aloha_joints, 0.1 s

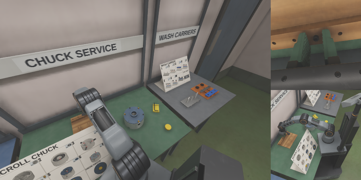R joints 17 62 65 0 54 11, 614 -175 46, -1 0 -100, 47 88 -1, 24. Torso joints 578. Base. Head -59 41. Camera -17 94 765, 39 -65 -65, -86 -51 0
[0.304, 1.081, 1.137, -0.009, 0.934, 0.190, 0.25, 0.578, 0.000, 0.000, 0.000, -1.035, 0.713]

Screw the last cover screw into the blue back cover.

[0.306, 1.104, 1.120, -0.009, 0.926, 0.189, 0.25, 0.579, 0.000, 0.000, 0.000, -1.034, 0.713]
